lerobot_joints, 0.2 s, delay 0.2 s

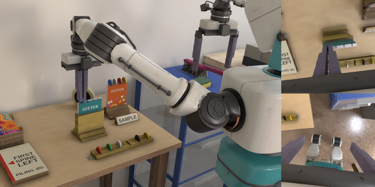R joints 133 8 -96 82 -48 97 -106, 372 14 295, 0 0 -100, 0 -100 0, 128. L joints -39 130 28 74 -56 83 -162, 492 461 161, 0 0 -100, 23 -97 0, 3. Torso joints 270. Base. Camera -583 712 671, 84 -37 -40, -38 -92 8
{"right_j1.pos": 133.3, "right_j2.pos": 8.5, "right_j3.pos": -95.9, "right_j4.pos": 82.2, "right_j5.pos": -47.6, "right_j6.pos": 96.7, "right_j7.pos": -105.9, "right_grip.pos": 100, "left_j1.pos": -38.6, "left_j2.pos": 130.1, "left_j3.pos": 28.4, "left_j4.pos": 74.4, "left_j5.pos": -55.8, "left_j6.pos": 83.1, "left_j7.pos": -161.5, "left_grip.pos": 3, "t1.pos": 269.7, "forward.pos": 0.0, "left.pos": 0.0, "turn_left.pos": 0.0}

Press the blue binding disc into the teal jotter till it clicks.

{"right_j1.pos": 133.3, "right_j2.pos": 8.5, "right_j3.pos": -95.9, "right_j4.pos": 82.3, "right_j5.pos": -47.6, "right_j6.pos": 96.7, "right_j7.pos": -105.9, "right_grip.pos": 100, "left_j1.pos": -38.7, "left_j2.pos": 130.0, "left_j3.pos": 28.2, "left_j4.pos": 74.8, "left_j5.pos": -56.0, "left_j6.pos": 82.7, "left_j7.pos": -161.3, "left_grip.pos": 10, "t1.pos": 269.7, "forward.pos": 0.0, "left.pos": 0.0, "turn_left.pos": 0.0}
